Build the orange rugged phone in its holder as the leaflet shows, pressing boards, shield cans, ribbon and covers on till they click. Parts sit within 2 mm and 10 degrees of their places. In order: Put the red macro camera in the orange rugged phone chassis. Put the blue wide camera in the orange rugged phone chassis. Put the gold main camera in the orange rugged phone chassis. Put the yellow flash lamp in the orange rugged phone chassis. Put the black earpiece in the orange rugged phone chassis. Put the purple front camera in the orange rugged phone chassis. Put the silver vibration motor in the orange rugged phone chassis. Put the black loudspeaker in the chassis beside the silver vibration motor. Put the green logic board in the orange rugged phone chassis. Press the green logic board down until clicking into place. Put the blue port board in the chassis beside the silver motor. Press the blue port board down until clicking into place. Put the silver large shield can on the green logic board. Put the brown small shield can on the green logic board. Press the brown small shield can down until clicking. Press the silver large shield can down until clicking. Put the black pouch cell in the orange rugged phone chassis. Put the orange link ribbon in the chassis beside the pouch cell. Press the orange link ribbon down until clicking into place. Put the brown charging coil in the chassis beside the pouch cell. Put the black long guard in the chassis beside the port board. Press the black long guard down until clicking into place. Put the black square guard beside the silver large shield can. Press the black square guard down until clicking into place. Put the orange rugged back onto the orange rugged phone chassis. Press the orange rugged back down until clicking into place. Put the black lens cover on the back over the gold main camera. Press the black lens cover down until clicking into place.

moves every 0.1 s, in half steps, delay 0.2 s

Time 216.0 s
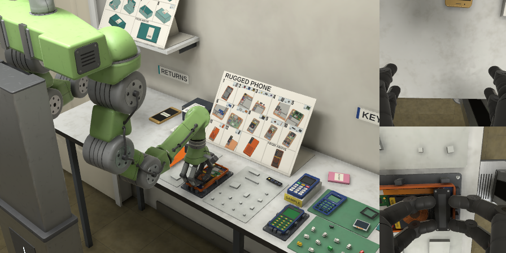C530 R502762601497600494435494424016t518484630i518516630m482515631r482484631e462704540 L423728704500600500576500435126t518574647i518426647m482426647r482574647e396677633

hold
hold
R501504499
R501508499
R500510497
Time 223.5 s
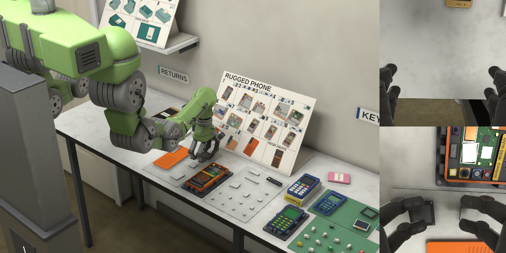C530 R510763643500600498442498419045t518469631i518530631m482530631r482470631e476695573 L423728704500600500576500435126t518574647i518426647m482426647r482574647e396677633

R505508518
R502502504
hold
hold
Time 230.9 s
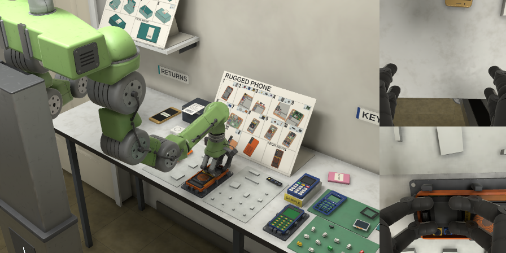C530 R521766620501600501435502424018t518482627i518515626m482515626r482485627e476702557 L423728704500600500576500435126t518574647i518426647m482426647r482574647e396677633

R494516492t500498503i500504504r500496503
R494502492m500505504r500495503
R494488492t500497503
R494478492i500504502r500496502
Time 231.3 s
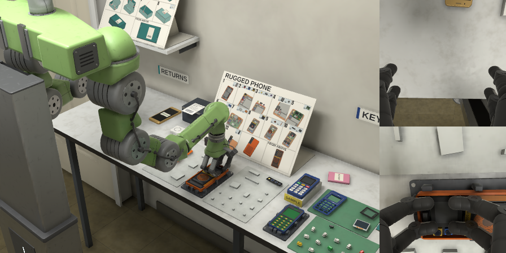C530 R521766620501600501435501424018t518482628i518515627m482515627r482485627e476702557 L423728704500600500576500435126t518574647i518426647m482426647r482574647e396677633

R497478494i500503501
Rt500498500i500503501m500503501r500497501
Rt500499500
hold
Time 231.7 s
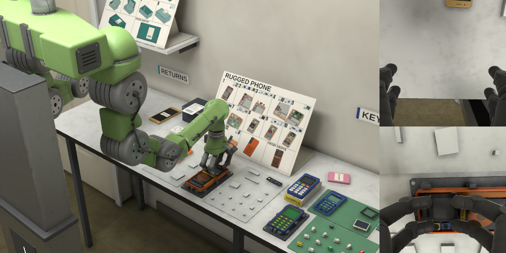C530 R520762620500600500435500424025t518479630i518520630m482520630r482480630e475701556 L423728704500600500576500435126t518574647i518426647m482426647r482574647e396677633

hold
hold
hold
R489492506500512500500t500495500i500506500m500505500r500495500
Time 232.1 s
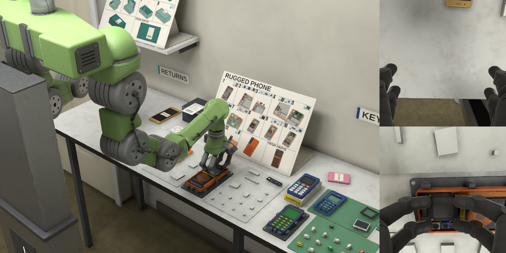C530 R520762620500600500435500424027t518478630i518521630m482522630r482478630e475701557 L423728704500600500576500435126t518574647i518426647m482426647r482574647e396677633

R479488519500526500500t500490501i500511501m500511501r500489501
R466490537500544500500t500489503i500512503m500511503r500488503
R456496547500558500500m500508503r500492503
R448498558500570500500
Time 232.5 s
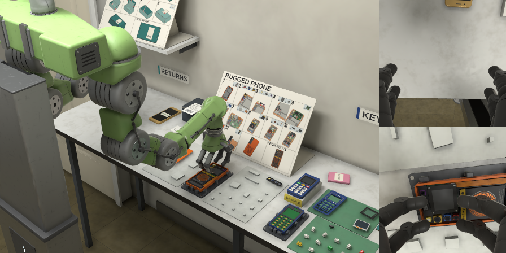C530 R518761622500600500426500433041t518471631i518528631m482528631r482472631e475701558 L423728704500600500576500435126t518574647i518426647m482426647r482574647e396677633

R444500563501576501500
R441498563501578501500
R441498563501580501500
R441498563503580500500
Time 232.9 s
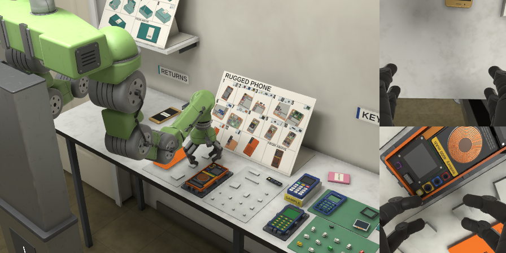C530 R507761635500600500403500477052t518466633i518534633m482534634r482466633e473700564 L423728704500600500576500435126t518574647i518426647m482426647r482574647e396677633

R441498563503578500500
R444500560501574501500
R452502554501568501500
R462508541501552501500
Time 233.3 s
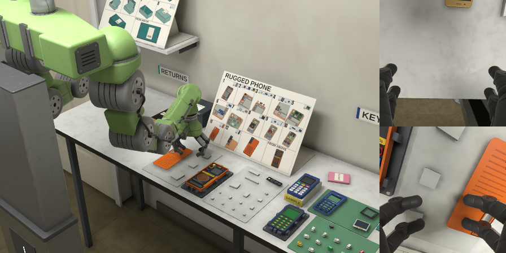C530 R495761649501600500405500532052t518466633i518534633m482534634r482466633e470698574 L423728704500600500576500435126t518574647i518426647m482426647r482574647e396677633

R473510526501536501500
R488508510501520501500
hold
hold
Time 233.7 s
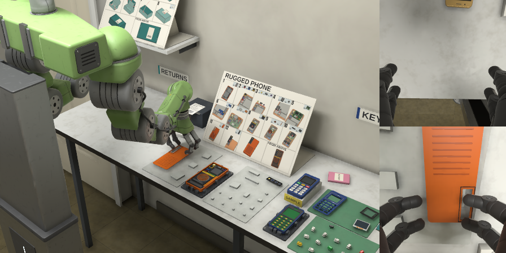C530 R487763657500600500421500562052t518466633i518534633m482534634r482466633e468694581 L423728704500600500576500435126t518574647i518426647m482426647r482574647e396677633

R500498497
hold
hold
hold
R500504497
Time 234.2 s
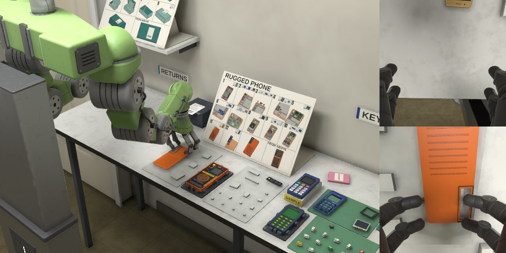C530 R487763657500600500422500563052t518466633i518534633m482534634r482466633e468694582 L423728704500600500576500435126t518574647i518426647m482426647r482574647e396677633

R500512497
R500516497
R500514497
R501512496
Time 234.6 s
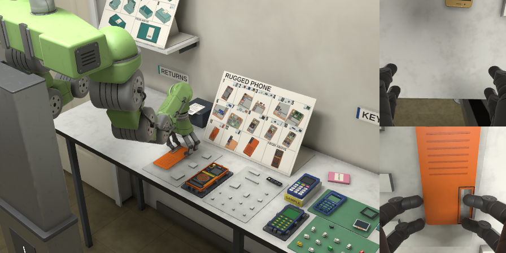C530 R487765657500600500422500562052t518466633i518534633m482534634r482466633e468694582 L423728704500600500576500435126t518574647i518426647m482426647r482574647e396677633

R501510496t500503497i500497497m500498497r500503497
Rt500505497i500495497m500495497r500505497
R500502497i500495498
Rt500499501i500499500m500499500r500499500
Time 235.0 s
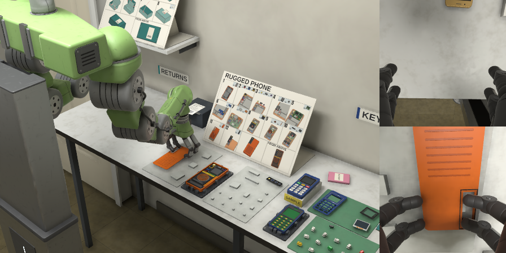C530 R487768657500600500422500563049t518468632i518533632m482533632r482468632e469694582 L423728704500600500576500435126t518574647i518426647m482426647r482574647e396677633

Rt500505499i500490497m500490497r500509497
Rt500512497i500481493m500481493r500518493
Rt500517494i500475489m500475489r500525489
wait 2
R500490497
R501480496
R509470487
